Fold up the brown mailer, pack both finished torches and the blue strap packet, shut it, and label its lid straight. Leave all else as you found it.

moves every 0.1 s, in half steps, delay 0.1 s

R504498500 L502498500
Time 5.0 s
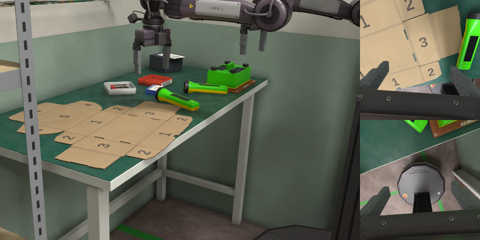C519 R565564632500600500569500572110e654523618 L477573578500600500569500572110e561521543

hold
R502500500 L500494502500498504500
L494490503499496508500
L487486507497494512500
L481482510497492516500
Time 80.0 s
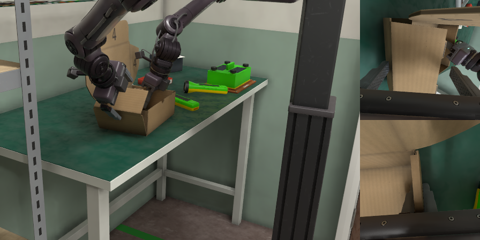C519 R471608595466593513535499594009e535508644 L459586542527563572522423560110e478500439

hold
hold
L502500502502500500460
L502500502502500500460
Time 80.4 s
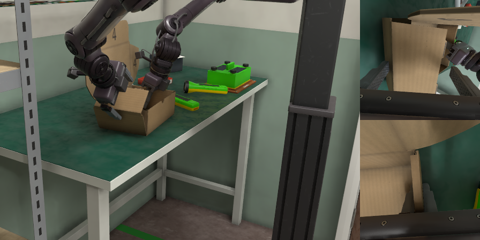C519 R471608595466593513535499594009e535508644 L459586542527563572522423559110e478500440

L504498500500500500460
hold
hold
L502498502500500500460
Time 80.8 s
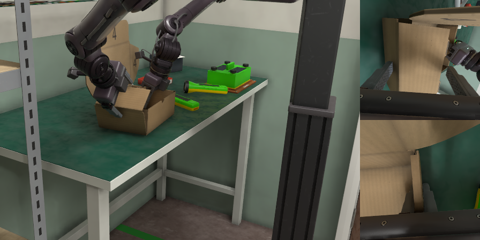C519 R471608595466593512535500594009e535508644 L460586542527563573522423559090e478500439

L502498502500500500474
hold
hold
L504504502493500505500
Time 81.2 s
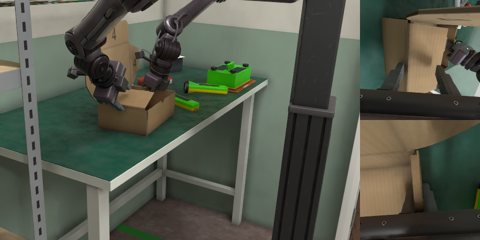C519 R471608595466593513535500594009e535508644 L459586542527563572522423559057e478500440

L503510506481500512500
L503512508472498516500
L503510508470498517500e480496520
L503510506468498517500
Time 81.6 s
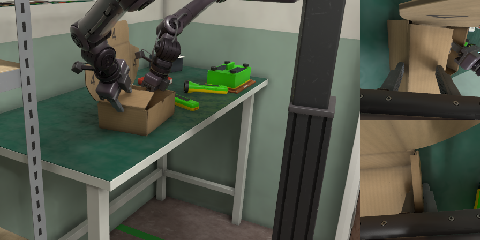C519 R471608595466593513535500594009e535508644 L460588543520576562528435571057e477500441

L501512506470498517500
L501514506470498517500
L499512506470498519500
L495514506472498520500
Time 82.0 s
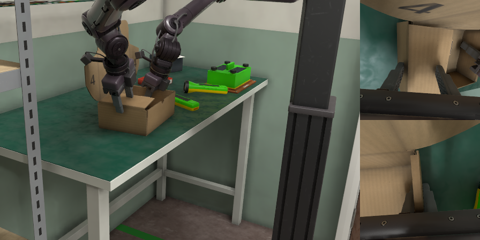C519 R471608595466593513535500594009e535508644 L460591545506592540535461585056e472501449

L493518505474496522500
L493520505474494522500
L491520505474494522500
L488524505476496524500
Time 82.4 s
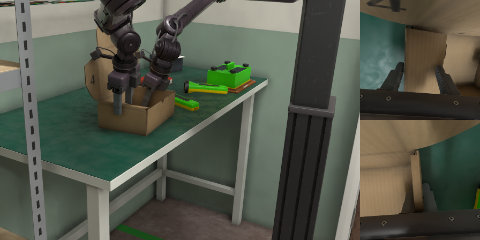C519 R471608595466593513535500594009e535508644 L458595546492597523536482591057e469504456

L486530505476496524500
L482536502478496522500e492518564
L474544500480498522500e495516560
L475538492482500518500
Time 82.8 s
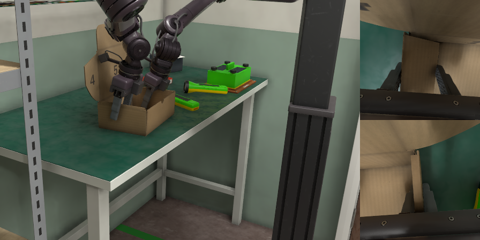C519 R471608595466593513535500594009e535508644 L454602547474597505535504594057e467509470

L484524480487500513500
R502500502 L485512467491500507500
R503500506 L484502454
R507500513 L483500448
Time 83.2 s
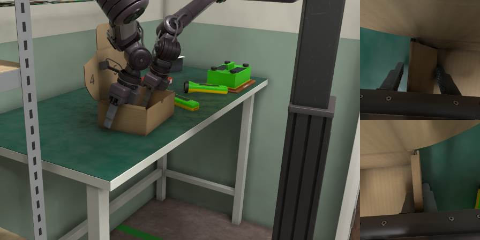C519 R470608594466593512535501594009e535508644 L450607543467594497535515593058e467511474

R512500525 L481500446
R513504533 L480502450
R512504527
R508504521 L492504479497500508506
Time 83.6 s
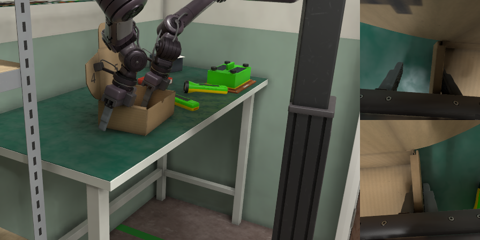C519 R471607595466593512534501594011e535508645 L448606537468595499535513593060e467508468

R505504512 L497508488501500516500
R505502511 L499514492504502520500e499494494
R505502511 L499522490504502524500e496492498
R503502510 L501526486502502522500
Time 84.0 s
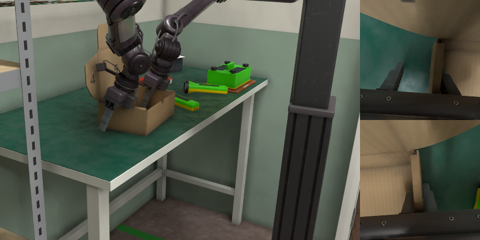C519 R471608594466593513535500594010e535508644 L447607538461592503535511593058e467507466

hold
hold
R503500508502500500540 L509520485
R501500506502500500540 L513504493495502508500
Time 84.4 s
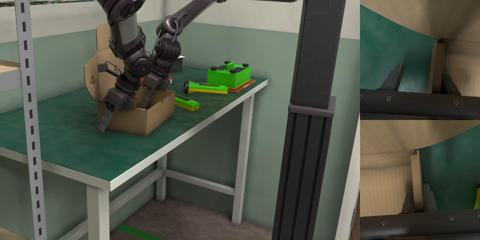C519 R471608594466593512535500594009e535508644 L446607538458591504534511594057e467506465

R500500502502500500540 L520484504494502503500
R500498498500500500540 L533456515501502488500
R502494496498500500532 L540430520512500475500e500490482
R508476497497500492500 L536414503512498481500e497478472
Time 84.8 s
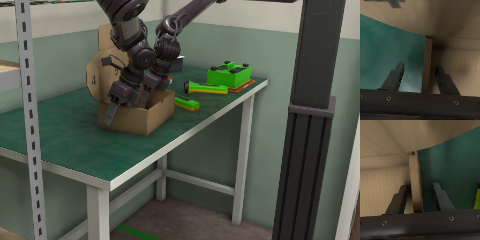C519 R471608595467593513535500594051e535509644 L451601540464593505535509593056e468508465

R514452495494500481500 L529414489509500495500e499476466
R521424492489500471500e480482500 L527422470508500501500e504470452
R531408493487502465500e470474499 L528436452508500501500
R544408506487510467500e477460512 L526456434508502499500
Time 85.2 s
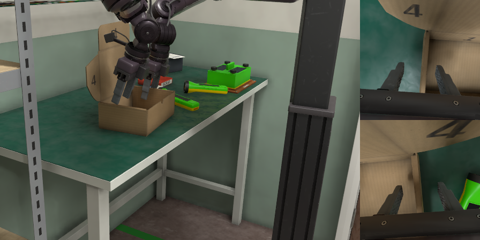C519 R474595594482598506535500594062e533507645 L458583536468594512535500594056e468502456

R558420525489518471500e491440531 L523476420506502497500
R570446547493526483500e520434548 L524486414506502497500
R579476561499534494500e557454553 L521488420506502499500
R576506565498536498500e576480543 L520488436506502499500
